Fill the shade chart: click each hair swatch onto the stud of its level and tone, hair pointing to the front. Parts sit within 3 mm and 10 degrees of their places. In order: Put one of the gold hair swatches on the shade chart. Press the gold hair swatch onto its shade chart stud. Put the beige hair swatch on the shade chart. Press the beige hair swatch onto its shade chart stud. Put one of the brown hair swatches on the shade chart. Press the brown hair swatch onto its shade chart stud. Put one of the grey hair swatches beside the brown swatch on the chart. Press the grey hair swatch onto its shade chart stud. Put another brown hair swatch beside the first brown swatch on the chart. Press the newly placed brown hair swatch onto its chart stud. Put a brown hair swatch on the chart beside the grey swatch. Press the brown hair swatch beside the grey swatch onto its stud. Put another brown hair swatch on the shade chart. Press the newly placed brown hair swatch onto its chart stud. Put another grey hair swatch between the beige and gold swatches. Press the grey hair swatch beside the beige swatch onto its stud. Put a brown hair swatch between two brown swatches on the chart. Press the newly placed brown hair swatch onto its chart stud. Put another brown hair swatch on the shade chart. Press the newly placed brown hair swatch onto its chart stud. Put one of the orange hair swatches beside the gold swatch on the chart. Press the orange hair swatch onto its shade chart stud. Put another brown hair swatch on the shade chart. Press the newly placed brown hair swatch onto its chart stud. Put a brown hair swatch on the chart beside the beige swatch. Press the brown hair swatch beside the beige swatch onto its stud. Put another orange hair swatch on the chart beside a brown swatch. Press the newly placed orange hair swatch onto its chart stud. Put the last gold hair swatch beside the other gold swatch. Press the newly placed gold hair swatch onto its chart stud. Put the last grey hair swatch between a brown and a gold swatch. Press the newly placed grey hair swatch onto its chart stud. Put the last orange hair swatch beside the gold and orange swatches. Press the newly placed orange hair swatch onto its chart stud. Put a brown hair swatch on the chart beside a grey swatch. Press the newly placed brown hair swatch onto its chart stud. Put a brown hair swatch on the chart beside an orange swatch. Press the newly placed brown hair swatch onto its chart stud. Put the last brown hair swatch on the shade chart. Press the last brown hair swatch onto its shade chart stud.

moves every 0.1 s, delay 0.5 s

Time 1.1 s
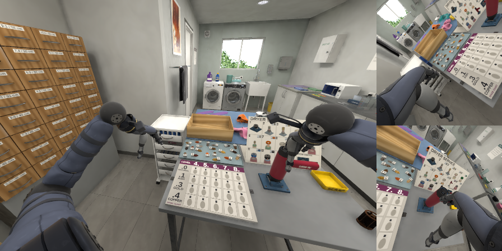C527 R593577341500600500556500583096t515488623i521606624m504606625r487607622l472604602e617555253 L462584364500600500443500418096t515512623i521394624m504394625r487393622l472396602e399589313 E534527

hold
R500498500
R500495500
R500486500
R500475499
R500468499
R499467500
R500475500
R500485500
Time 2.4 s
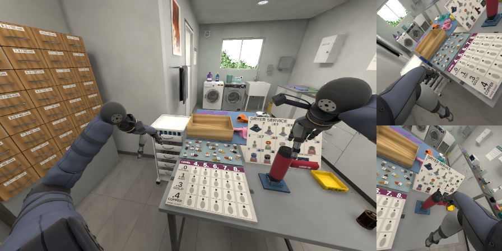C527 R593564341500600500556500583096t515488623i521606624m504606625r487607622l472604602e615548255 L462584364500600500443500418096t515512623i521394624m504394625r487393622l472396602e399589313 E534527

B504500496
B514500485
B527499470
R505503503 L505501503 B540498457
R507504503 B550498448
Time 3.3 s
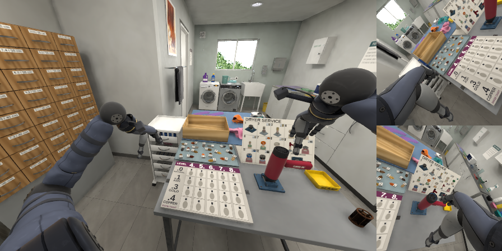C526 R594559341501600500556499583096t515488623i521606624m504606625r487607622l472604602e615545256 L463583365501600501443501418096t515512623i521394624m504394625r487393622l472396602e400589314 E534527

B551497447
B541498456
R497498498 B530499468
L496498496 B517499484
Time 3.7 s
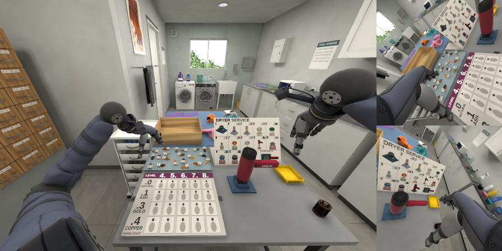C527 R594559340500600500556500583096t515488623i521606624m504606625r487607622l472604602e614545254 L463584364500600500443500418096t515512623i521394624m504394625r487393622l472396602e399589312 E534527

R495497498 B505499498
L496499497 B499499512
B499499526
L498500500 B500499540
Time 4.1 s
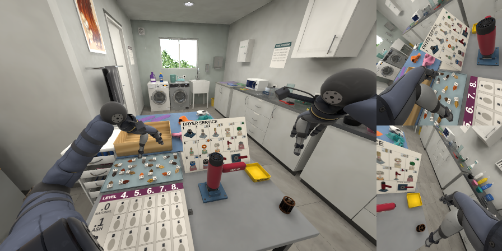C527 R594560340500600500556500583096t515488623i521606624m504606625r487607622l472604602e615545253 L462584364500600500443500418096t515512623i521394624m504394625r487393622l472396602e400588315 E534527

R500501502 B500499553
R499501502 L499501501 B500499562
B500499568
B500499571
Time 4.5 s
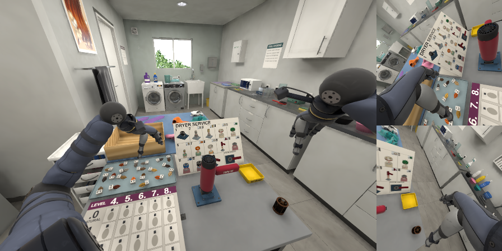C527 R593559341500600500556500583096t515488623i521606624m504606625r487607622l472604602e613545255 L462584364500600500443500418096t515512623i521394624m504394625r487393622l472396602e398589313 E534527

B500499571
B501499568
B501499561
B500499552
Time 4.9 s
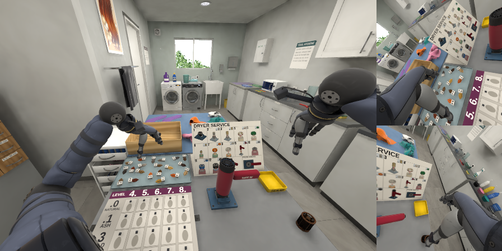C527 R593560341500600500556500583096t515488623i521606624m504606625r487607622l472604602e613545255 L462584364500600500443500418096t515512623i521394624m504394625r487393622l472396602e398589312 E534527

B500499540
B500499526
R502500499 L502499499 B501499512
R503501499 L503500500
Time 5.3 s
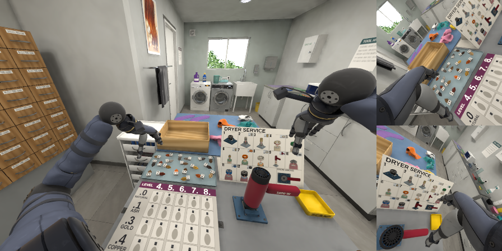C527 R593559341500600500556500583096t515488623i521606624m504606625r487607622l472604602e613545258 L462584364500600500443500418096t515512623i521394624m504394625r487393622l472396602e397589310 E534527

hold
R501500499
hold
hold
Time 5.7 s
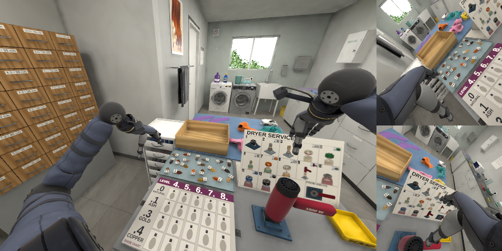C527 R593559341500600500556500583096t515488623i521606624m504606625r487607622l472604602e614545255 L462584364500600500443500418096t515512623i521394624m504394625r487393622l472396602e399590312 E534527

hold
hold
B500500500 E498505
E492526
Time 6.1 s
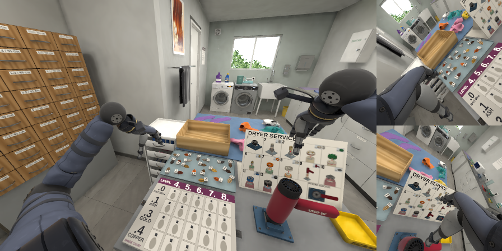C527 R593560341500600500556500583096t515488623i521606624m504606625r487607622l472604602e613545255 L462584364500600500443500418096t515512623i521394624m504394625r487393622l472396602e398589313 E534527

E483554
E477576
E476579
E482559
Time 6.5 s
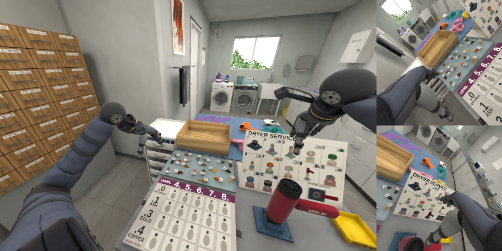C527 R593559340500600500556500583096t515488623i521606624m504606625r487607622l472604602e614545255 L462584364500600500443500418096t515512623i521394624m504394625r487393622l472396602e399589313 E534527

hold
hold
hold
hold
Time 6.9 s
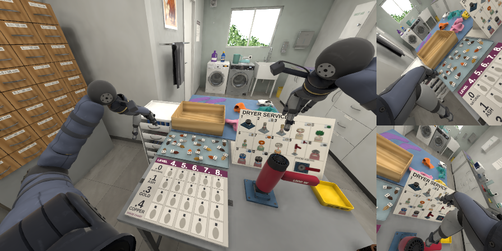C537 R587556347500600500552500586096t515488623i521606624m504606625r487607622l472604602e612541262 L455580363500600500448500414096t515512623i521394624m504394625r487393622l472396602e394586308 E531537

hold
hold
hold
Lm500503500
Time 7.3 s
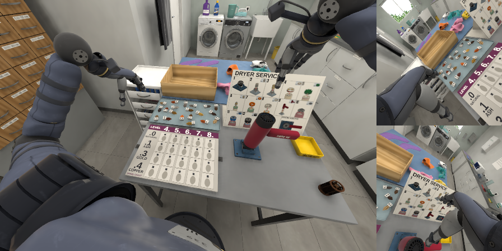C549 R580552354500600500546500589096t515488623i521606624m504606625r487607622l472604602e610538271 L447576362500600500453500411096t515512623i521394624m504394625r487393622l472396602e390582303 E528549

Li498500500m500520498r500513502l500503502
Li496500500m500547483r501546492l502524507
Li495500500m502556459r502562468l506556494
Li496500500m502541454r502551450l507562465
Lm502517466r501522456l505540454
Lr501505477l502511463
Ll500500487
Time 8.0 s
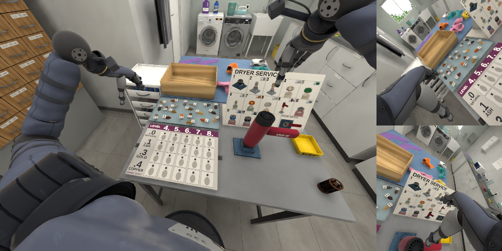C549 R580552354500600500546500589096t515488623i521606624m504606625r487607622l472604602e610538271 L446576362500600500454500411096t515512623i520394624m504406625r488400623l472397603e389582303 E527549

Lt500499500i500505501r501500495l500499494
L501501500t500490501i500515501m500500499
L503502501t500488501i500516501
L511506505t500485501i500513500
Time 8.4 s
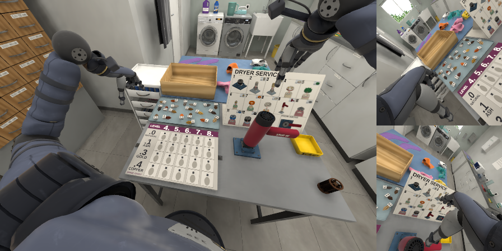C549 R580552354500600500546500589096t515488623i521606624m504606625r487607622l472604602e610538271 L446576362500600500454500411072t515512623i516395624m506456577r489460573l479463569e389582303 E527549

L519511510t500487500i500513500
L524515513t500487500i500513500
L526516514t500487500i500512500
L527516514t500488500i500505500e497470509
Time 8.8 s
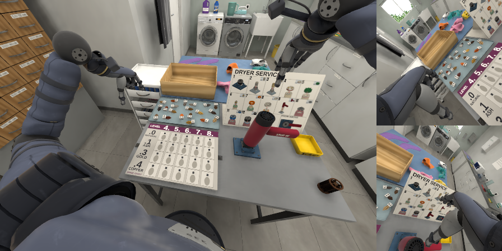C549 R580552354500600500546500589096t515488623i521606624m504606625r487607622l472604602e610538271 L447577362500600500454500411061t515507624i515405625m506456575r490460567l478461560e389582303 E527549

L526516514500499499500t500501500i500501500e503480513
L527517514t500497500i500505500m500500499r500500498l500500499e517511520
L530518515t500498500i500502500m500500501r500500499l501500500e528529524
L532520517m500500501
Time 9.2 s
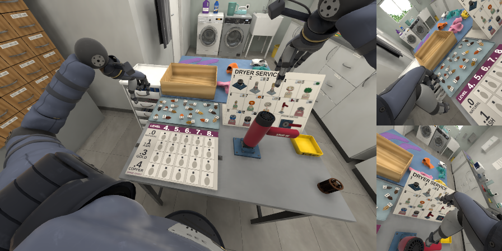C549 R580552354500600500546500589096t515488623i521606624m504606625r487607622l472604602e610538271 L455582366499600500453500411036t515490624i515422625m506456574r490460567l478461559e389577305 E527549

L538524520501499500500t500499500i500501500m500500501l500500501
L545528522t500495499i500505499m500500499r500500499l500499499
L549530524t500498500i500501500r499500500l500499500
L550530525i500498500m500499500r500500501
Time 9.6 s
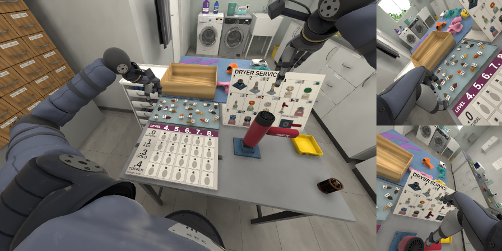C549 R580552354500600500546500589096t515488623i521606624m504606625r487607622l472604602e610538271 L467589373500600500454500411028t515485624i516427625m506457574r490460566l478461559e391572312 E527549

L549530525500499500500i499497501m500500501r500500501l500500501
L547530524
L542529522
L536527519
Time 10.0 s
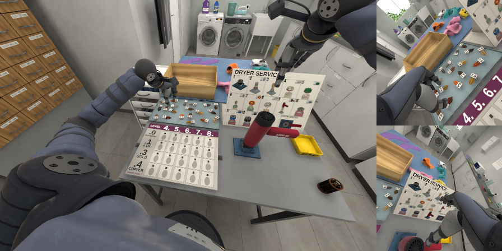C549 R580552354500600500546500589096t515488623i521606624m504606625r487607622l472604602e610538271 L485601382500600500455500411022t515480624i516429625m506457574r490460565l479461559e408585322 E527549

L525525514
L515522509
L506517504501499499500
L501511501
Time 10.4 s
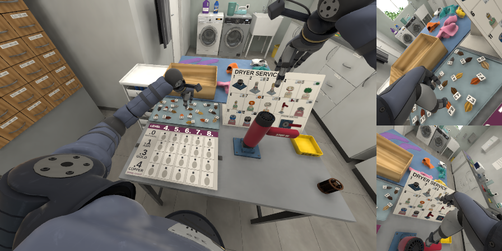C549 R580552354500600500546500589096t515488623i521606624m504606625r487607622l472604602e610538271 L506614392500600499455499410024t515480624i515426626m506457575r490460566l479461560e430594330 E527549

L499506500
hold
hold
hold
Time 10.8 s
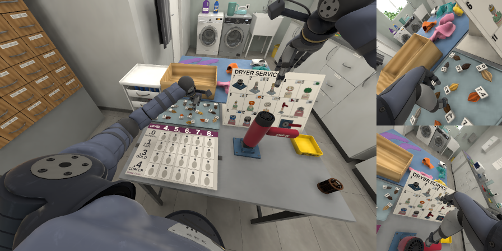C549 R580552354500600500546500589096t515488623i521606624m504606625r487607622l472604602e610538271 L516623398499600499456499410023t515480624i515426626m506457575r490460566l479461560e442597331 E527549

L499504500
L499510500
L499512500
L500511500
L500508500
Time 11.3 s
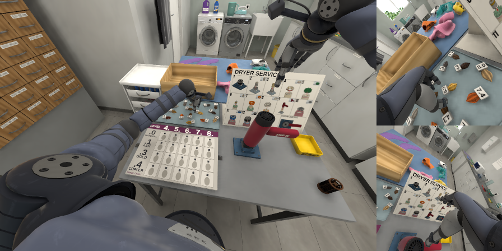C549 R580552354500600500546500589096t515488623i521606624m504606625r487607622l472604602e610538271 L516626398500600500456500410023t515480624i515426626m506457575r490460566l479461560e442598330 E527549

L500506500
hold
hold
hold
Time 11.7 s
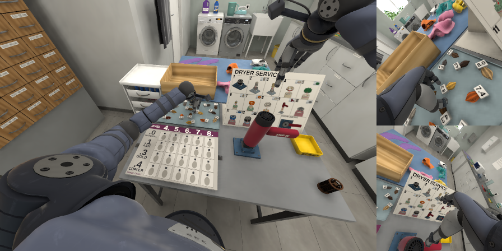C549 R580552354500600500546500589096t515488623i521606624m504606625r487607622l472604602e610538271 L516629398500600500456500410023t515480624i515426626m506457575r490460566l479461560e442599330 E527549

L500502499
L500503499
hold
L500503500
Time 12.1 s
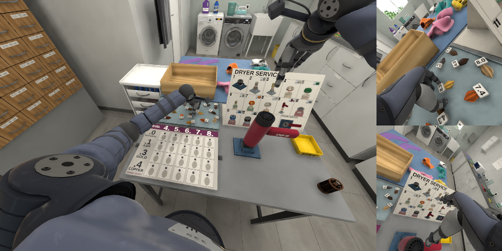C549 R580552354500600500546500589096t515488623i521606624m504606625r487607622l472604602e610538271 L516632398500600500456500410023t515480624i515426626m506457575r490460566l479461560e442600329 E527549

hold
hold
L499501500i501500499
L499499500t500495500i501505500
L500498500i500506500
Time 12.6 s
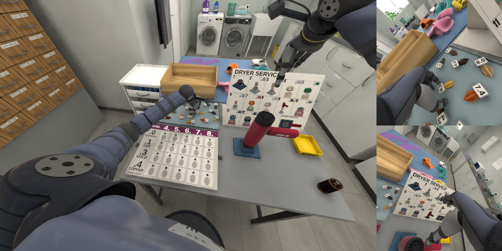C549 R580552354500600500546500589096t515488623i521606624m504606625r487607622l472604602e610538271 L516632398501600501456501410023t515480624i515427626m506457575r490460566l479461560e442601329 E527549

L500497500t500495500i500504500
Lt500496500i500505500
Lt500496500i500505500
Lt500496500
L500499500t500496500i500505500
L500494499t500499500i500502500
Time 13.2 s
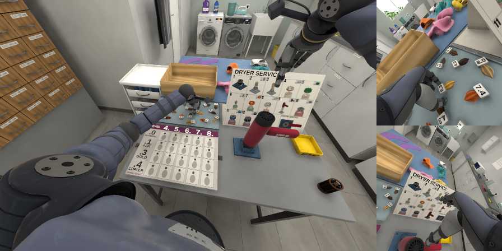C549 R580552354500600500546500589096t515488623i521606624m504606625r487607622l472604602e610538271 L516632398500600500456500410017t515476624i515431626m506457575r490460566l479461560e442600329 E527549

L500488498500501501500t500496498i500506498m500500499r500500499l500500499
L501481492500503501500t500491498i501510497m500500497r500500497l500500497
L502478484500507500500t501488496i502511496l501500497
L503482471500513500500t501488497m500500497r500500497
